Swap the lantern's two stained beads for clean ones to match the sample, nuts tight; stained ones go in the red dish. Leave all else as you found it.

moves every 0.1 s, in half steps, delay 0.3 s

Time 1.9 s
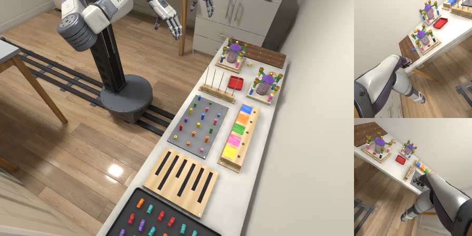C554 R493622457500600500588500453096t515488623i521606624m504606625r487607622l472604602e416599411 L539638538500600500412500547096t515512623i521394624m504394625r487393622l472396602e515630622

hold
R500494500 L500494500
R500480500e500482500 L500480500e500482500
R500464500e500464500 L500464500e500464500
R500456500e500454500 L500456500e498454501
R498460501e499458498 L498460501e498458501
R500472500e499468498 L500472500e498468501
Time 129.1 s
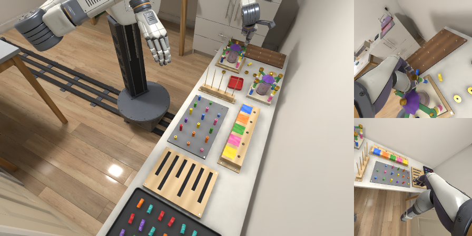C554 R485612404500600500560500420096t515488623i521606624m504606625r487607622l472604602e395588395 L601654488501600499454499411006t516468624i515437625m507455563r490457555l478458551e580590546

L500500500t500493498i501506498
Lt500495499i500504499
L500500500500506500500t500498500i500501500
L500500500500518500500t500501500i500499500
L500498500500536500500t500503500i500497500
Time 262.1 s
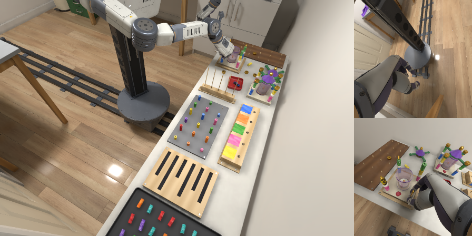C554 R570666478507591541590512458007t515531625i516562625m506544567r490542559l479541554e470611430 L550673563517599502598483511012t515473624i515434625m506457574r490460566l479461559e523605626

Rt500499500m500500505r500499503l500499504
Rm500500502l500500502
Ri500499500m500501502r500500502l500500502
R499498498r500500502
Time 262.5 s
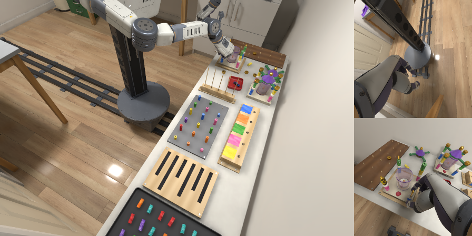C554 R570666478507591541590512458018t515524625i515570626m506543572r490540563l478539558e470611430 L550673563517599502598483511012t515473624i515434625m506457574r490460566l479461559e523605626

R496494495
R489488486m500500501r500501501
R482482474
R468474462498504501500e472492464
R451470454496506501500
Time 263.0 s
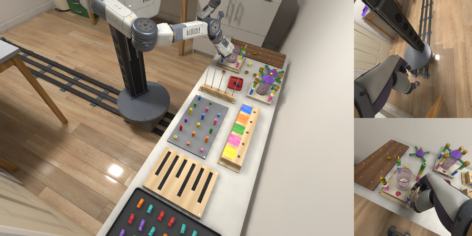C554 R569665477507591541590512458018t515524625i515569626m506544574r490540566l478539560e469610428 L551673563517599502598483511012t515473624i515434625m506457574r490460566l479461559e523605626

R432466449493510501500
R416466444491514502500 L500498497
R403466444490516503500 L502490493500502500500
R399466442488516504500 L505480486500504500500
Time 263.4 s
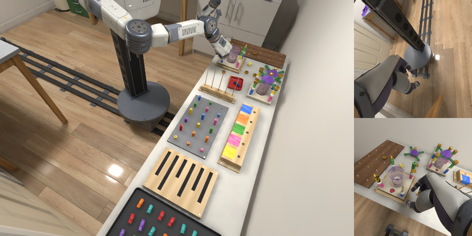C554 R561660469508592539589511455018t515524625i515569626m506543574r490540566l478539560e461607418 L551673563517599502598483511012t515473624i515434625m506457574r490460566l479461559e523605626

R396466442488518504500 L508468478501506502500
R396466442488518504500 L511456469502510503500
R398466440488518507500 L516446462502512503500
R400468436488518507500 L517440456505512503500
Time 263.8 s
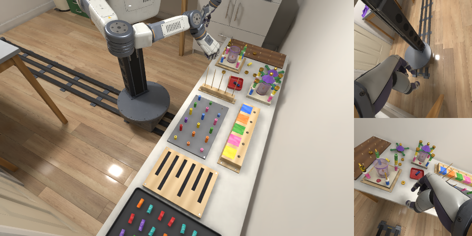C554 R542652457511595530582508444018t515524625i515569626m506543574r490540566l478539560e445601406 L551670561517599502598483510012t515473624i515434625m506457574r490460566l479461559e527604625

R403470434488520507500 L519438452505512503500e570474463
R405470430489522509500 L519442450504514505500
R408472425489524509500 L521450446504514505500
R408474422490524510500 L524458440505514503500
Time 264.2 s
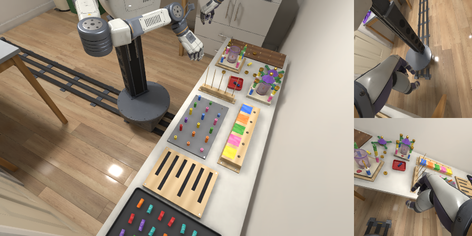C554 R520645443512597520574505433018t515524625i515569626m506543574r490540566l478539560e428594398 L554658553515599503599485501012t515473624i515434625m506457574r490460566l479461559e540600619

R412474419490524510500 L526466436505514503500
R412474419492526509500 L527474431507514505500
R413474421492526509500 L527480431508514504500
R410474421490524510500 L527482433507514502500
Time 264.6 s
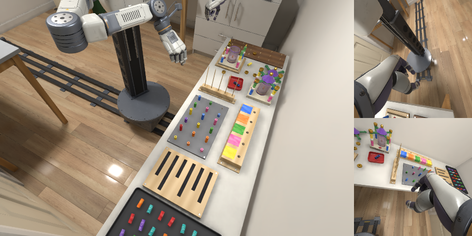C554 R501639427509599511561503421018t515524625i515569626m506543574r490540566l478539560e409588395 L559648541512599505599488490012t515473624i515434625m506457574r490460566l479461559e555595607

R419474426493522511500 L523486444504512502500
R432478439495520509500 L516490459503508500500
R451484457495514507500 L512494476503506500500
R473492475495508504500 L507496489
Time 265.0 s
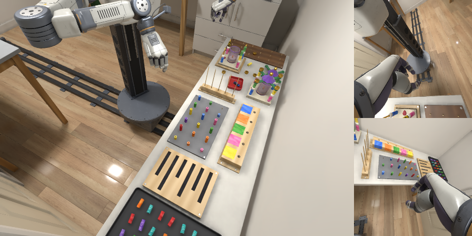C554 R482634410504600503545501411018t515524625i515569626m506543574r490540566l478539560e391585396 L565644528510599509598492480012t515473624i515434625m506457574r490460566l479461559e568589591

R489496489 L502498496
L502500499
hold
hold
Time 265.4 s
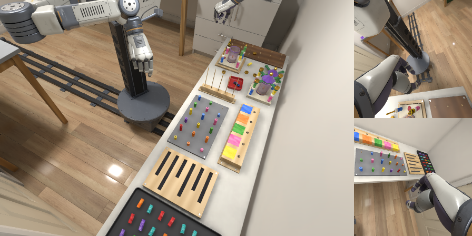C554 R473631402501600500537500407018t515524625i515569626m506543574r490540566l478539560e384584397 L567642523510599510597493476012t515473624i515434625m506457574r490460566l479461559e570588587

hold
L508500481498500501500
L518500455497498502500
L530500428495496504500
L538500409495496504500e531478413
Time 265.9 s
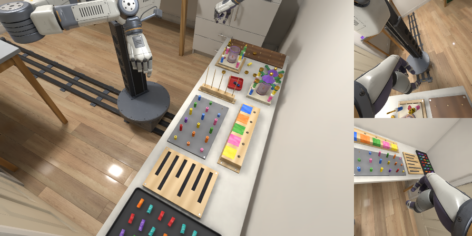C554 R473631401500600500537500407018t515524625i515569626m506543574r490540566l478539560e384584397 L567643523510599510597493476012t515473624i515434625m506457574r490460566l479461559e571588585

L542500398495496504500
L544500397494496505500
L544502397494496505500
L544502397494496505500e512496395
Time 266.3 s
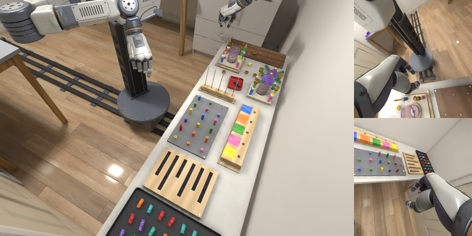C554 R473631401500600500537500407018t515524625i515569626m506543574r490540566l478539560e384584397 L575642504506600507598495479012t515473624i515434625m506457574r490460566l479461559e577584569

L543506396494496505500e503494394
L540512402492496503500
L534518417494498502500
L526526439496498501500
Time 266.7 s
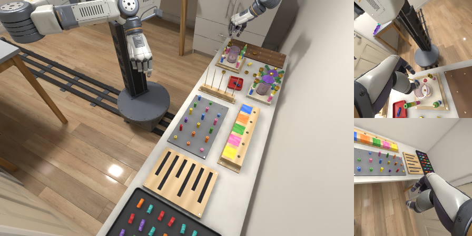C554 R473631401500600500537500407018t515524625i515569626m506543574r490540566l478539560e384584397 L583643485502600504598498482012t515473624i515434625m506457574r490460566l479461559e580583547

L516532465
L509532485
L503528498
L500522500500500500500
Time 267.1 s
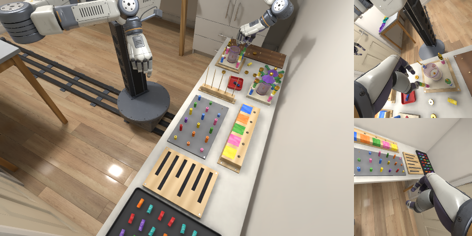C554 R473631401500600500537500407018t515524625i515569626m506543574r490540566l478539560e384584397 L589647469500600500599500484012t515473624i515434625m506457574r490460566l479461559e578587531

L500514500
hold
L500502500
hold
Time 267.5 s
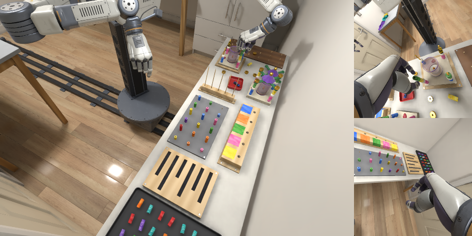C554 R473631401500600500537500407018t515524625i515569626m506543574r490540566l478539560e384584397 L590653468500600500599500484012t515473624i515434625m506457574r490460566l479461559e578589530

hold
L497502500t500494500i500504500
hold
Li500504500
Lt500495500i501505500
hold
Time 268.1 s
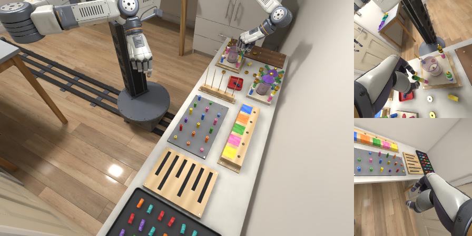C554 R473631401500600500537500407018t515524625i515569626m506543574r490540566l478539560e384584397 L590653468500600500599500484009t515470624i515436625m506457574r490460566l479461559e578590530

Lt500499500i500501500
L500496500t500495498i500504498m500500499r500500499l500500499
L500490500t501491497i501508497m500500497r500500497l500500497
L500480500t501491497l501500497
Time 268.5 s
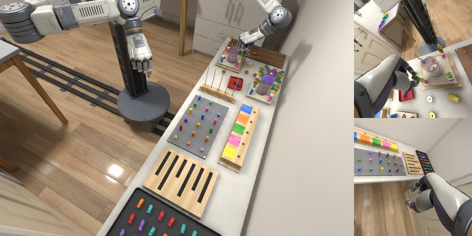C554 R473631401500600500537500407018t515524625i515569626m506543574r490540566l478539560e384584397 L590653468500600500599500484003t515466625i516440626m506457574r490460566l479461559e578589530

L498470501t500491497i501508498m500500497r500500497e501482502
L497462502m500500497r500500497l501499498e501476504
L491456505500504500500i501509497m500500497l500500498
L471458515500510500500t501492498m500500497r500500497l500500498
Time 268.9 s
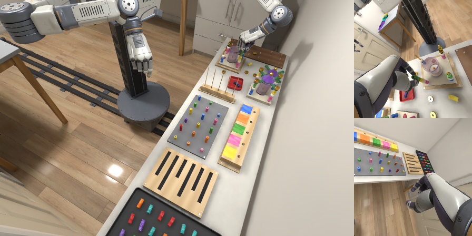C554 R473631401500600500537500407018t515524625i515569626m506543574r490540566l478539560e384584397 L590651468500600500599500484001t515465624i516441625m507456571r490460563l479461557e578588530

L451462528500516500500m500500497r500499497l500500498
L434478539500522500500
L425496543501526502500t501491497m500500497r500499498l500499498e504492548
L434514536501522502500e503498533
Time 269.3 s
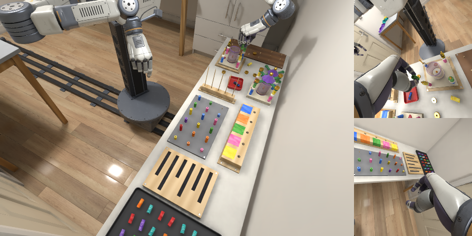C554 R473631401500600500537500407018t515524625i515569626m506543574r490540566l478539560e384584397 L586642470500600500598500480001t515465624i516441625m507456568r490460560l479461554e579583536

L453526524501514502500e502506522
L475528514500508503500m500499498r500499499l500499499e501510512
L492524506e501510504
L498514501e500502500
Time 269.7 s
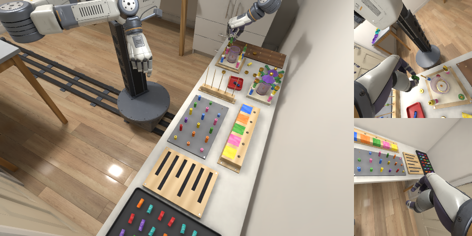C554 R473631401501600500537500407018t515524625i515569626m506543574r490540566l478539560e384584397 L572642478501600500593499464001t515465624i516441625m507456565r490459558l478460552e580583543

L499508498500500500500r500499499e500502497
hold
hold
hold
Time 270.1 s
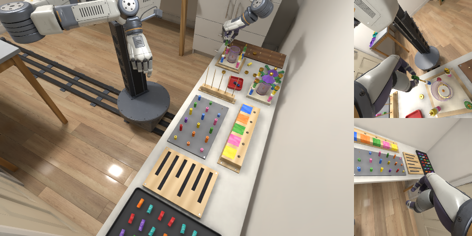C554 R473631401500600500537500407018t515524625i515569626m506543574r490540566l478539560e384584397 L570646479500600500593500462002t515465624i516441625m507455563r490458557l478459551e580584544

hold
L501506502
L503510500503500500500
L503516500
L502516499503500500500
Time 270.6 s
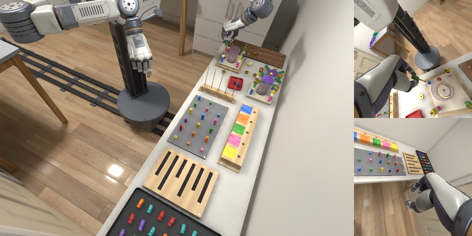C554 R473631401500600500537500407018t515524625i515569626m506543574r490540566l478539560e384584397 L570646479500600500592500462002t515465624i516441625m507455563r490458556l478459551e580584544

L500514500
L500512500
hold
L500504500
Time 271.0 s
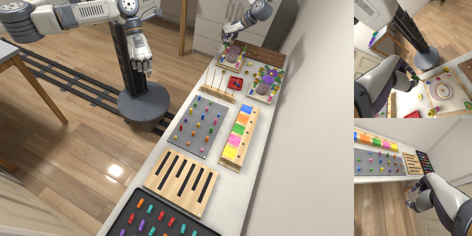C554 R473631401500600500537500407018t515524625i515569626m506543574r490540566l478539560e384584397 L570649479499600502592501462002t515465624i516441625m507455563r490458556l478459551e580585542

hold
hold
hold
L500512500
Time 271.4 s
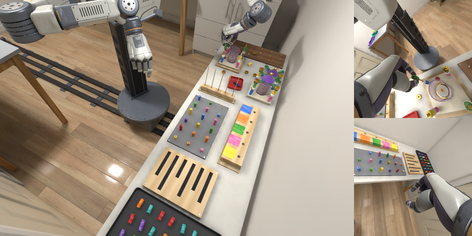C554 R473631401500600500537500407018t515524625i515569626m506543574r490540566l478539560e384584397 L570651479500600502593501462002t515465624i516441625m507455563r490458556l478459551e580586542

L500524500
L500536500
L502538499
L500534500
L500524500
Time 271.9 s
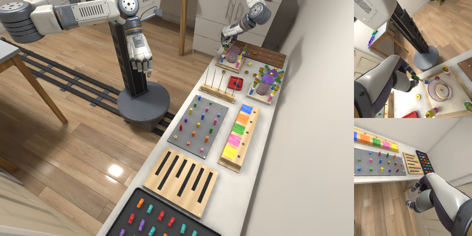C554 R473631401501600500537500407018t515524625i515569626m506543574r490540566l478539560e384584397 L570654479500600502593501462002t515465624i516441625m507455563r490458556l478459551e580588542

L500512500e502500496
L500504500e502496499
Le500498500
hold
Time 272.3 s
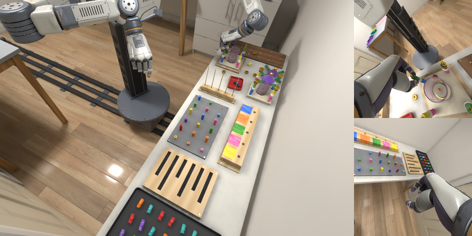C554 R473631401500600500537500407018t515524625i515569626m506543574r490540566l478539560e384584397 L570660479499600502593501462002t515465624i516441625m507455563r490458556l478459551e580590541

hold
hold
Lt501496499i501504499
Lt499500500i500501500
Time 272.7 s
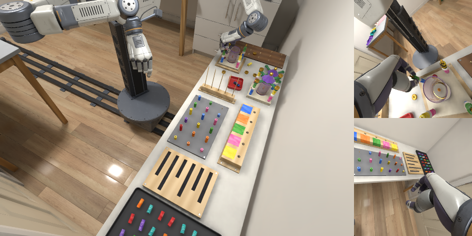C554 R473631401500600500537500407018t515524625i515569626m506543574r490540566l478539560e384584397 L570661479500600502593501462002t515465624i516441625m507455563r490458556l478459551e580590541

Lt500502500i500498500
Lt500504500i499496500
Lt500504500i499495500
Lt500504500m500500501r500500501l500500501
Lt500503500i500498500m500502504r500500503
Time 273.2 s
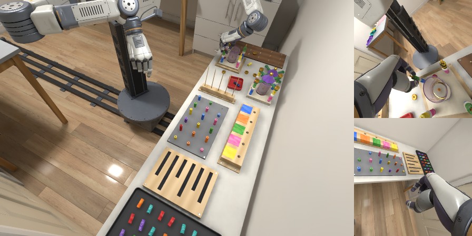C554 R473631401500600500537500407018t515524625i515569626m506543574r490540566l478539560e384584397 L570661479500600502593501462005t515468624i516439625m507455563r490458556l478459551e580590541

Li500499500m500503505r500501503l501502505
L500498500i500499500m500500505r500502507l500501503
L500496500m500500504l501503504
L501488502l501502503
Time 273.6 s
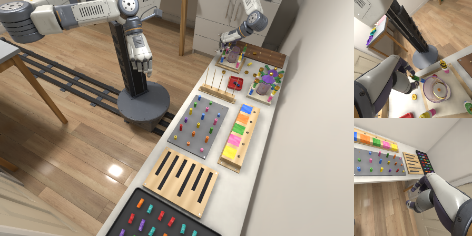C554 R473631401500600500537500407018t515524625i515569626m506543574r490540566l478539560e384584397 L570661479500600502593501462010t515472624i515435625m507457566r490458559l478459553e580590541

L502478503m499500502r500500502l501501503
L507472512500496500500m499500502r500500502
L515470529500492500500m500500502
L528476552498484501500m500500502l500499501
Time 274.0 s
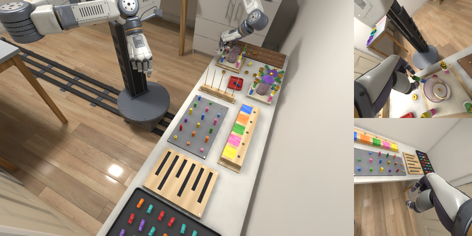C554 R473631401500600500537500407018t515524625i515569626m506543574r490540566l478539560e384584397 L570658479500600501592501462011t515472624i515434625m507457570r490460565l479462558e580589541

L538486572497480500500m500500502e497490581
L540498578499478498500
L532508564499482498500m500499502
L523518543500486500500
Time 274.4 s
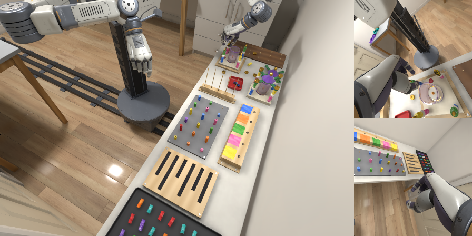C554 R473631401501600500537500407018t515524625i515569626m506543574r490540566l478539560e384584397 L575653489500600500596501472011t515472624i515434625m506457572r490460566l479461559e580587554

L512526521
L505528506
L501524502
L500518500
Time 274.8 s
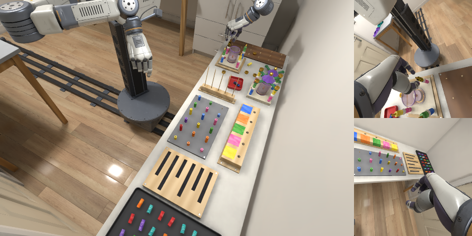C554 R473631401501600500537500407018t515524625i515569626m506543574r490540566l478539560e384584397 L580656499500600500598500481012t515472624i515434625m506457574r490460566l479461559e578588563

L500510500
hold
hold
Lt500496500i500504500
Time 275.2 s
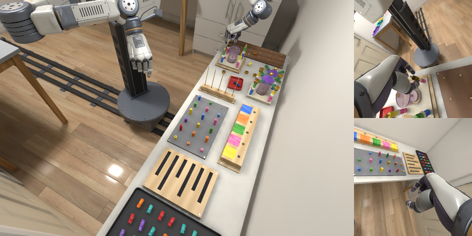C554 R473631401500600500537500407018t515524625i515569626m506543574r490540566l478539560e384584397 L581660499500600500598500481012t515472624i515434625m506456574r490460566l479461559e579590563

hold
L499500498t500496500i500505500
Lt500496500i500505500
Li500505500
Lt500496500i500504500
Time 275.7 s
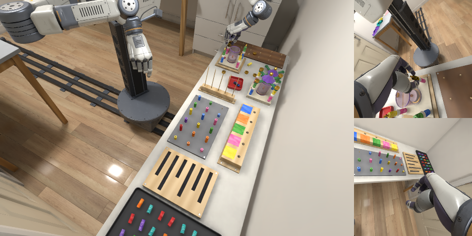C554 R473631401500600500537500407018t515524625i515569626m506543574r490540566l478539560e384584397 L581660499500600500598500481006t515468624i515438625m506456574r490460566l479461559e579590563

Lt501498499i501503499
Lt501493498i501507497m500500497r500500498l500500498
Lt501491497i502509496r500500497
Li501508497m500500497l501500497
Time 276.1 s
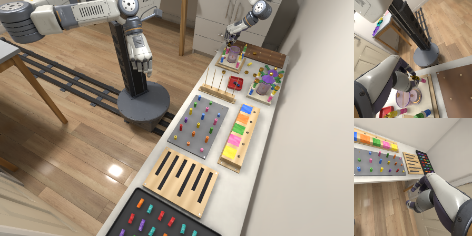C554 R473631401500600500537500407018t515524625i515569626m506543574r490540566l478539560e384584397 L580660499500600500598500481003t515467624i516441626m506456574r490460566l479461559e579590563

Lt500490497i501508497m500500497r500500497
Lm500500497r500500497l501499498
L500498500m500500497l500500498
L500494500t501491498i501509498m500500497r500500497l500500498
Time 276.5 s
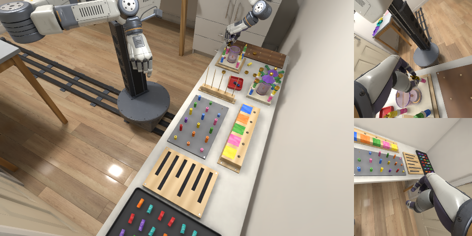C554 R473631401500600500537500407018t515524625i515569626m506543574r490540566l478539560e384584397 L580660499500600500598500481002t515466624i516442625m506456570r491460562l479461556e579590563

L500488500
L500478500m500500497r500500497l500499498
L500468500
L500462500m500500497r499499498l500499498
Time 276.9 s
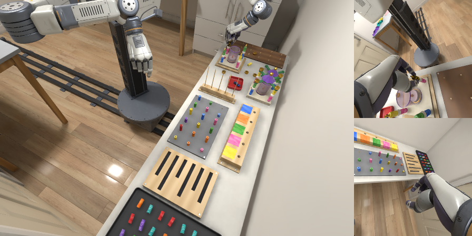C554 R473631401500600500537500407018t515524625i515569626m506543574r490540566l478539560e384584397 L580659499500600500598500481002t515466624i516441625m507456567r491460559l479460554e579589563

L500458500
L500456500
L500458497500498500500t502491497m500499499r500498499l500499499e498480501
L502462480500496500500e502482486
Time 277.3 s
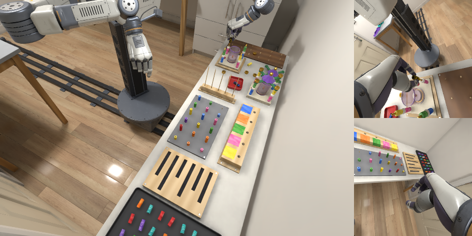C554 R473631401500600500537500407018t515524625i515569626m506543574r490540566l478539560e384584397 L580652499500600500598500481002t515466624i516442626m507456564r490459557l479459552e578588564

L502464460500494500500
L504476431500488500500
L506488407500482500500
L506504391500482500500
